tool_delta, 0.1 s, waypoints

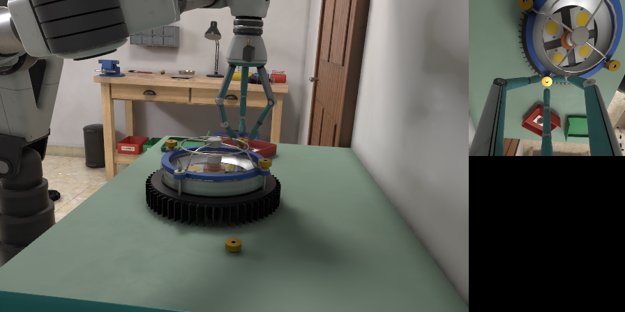R 26 183 797, 0 100 1, -87 0 49, 28, tips 0 -21 199, 18 10 199, -18 10 199. Base. Camera 294, 1 28 96, 100 -4 0

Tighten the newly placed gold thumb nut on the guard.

R500500511500500375499t500501500i498499500m501499500 B501500500
